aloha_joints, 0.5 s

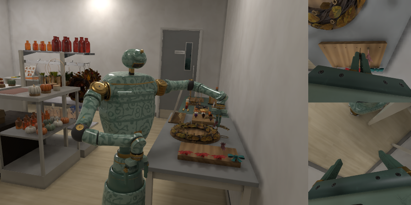R joints 54 39 -71 100 91 -104 89, 433 -194 29, 0 0 -100, 0 100 0, 110. L joints 71 94 -77 90 131 -87 -47, 365 559 181, 11 -22 -97, 90 43 1, 6. Torso joints 375. Base. Camera 1323 -789 683, -77 60 -22, 61 79 4
[1.234, 1.641, -1.340, 1.565, 2.290, -1.525, -0.818, 0.05, 0.943, 0.688, -1.245, 1.744, 1.582, -1.819, 1.554, 1.00, 0.375, 0.000, 0.000, 0.000]

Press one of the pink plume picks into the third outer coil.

[1.317, 1.923, -1.657, 1.836, 2.249, -1.346, -1.227, 0.04, 0.946, 0.688, -1.245, 1.747, 1.585, -1.823, 1.557, 1.00, 0.374, 0.000, 0.000, 0.000]
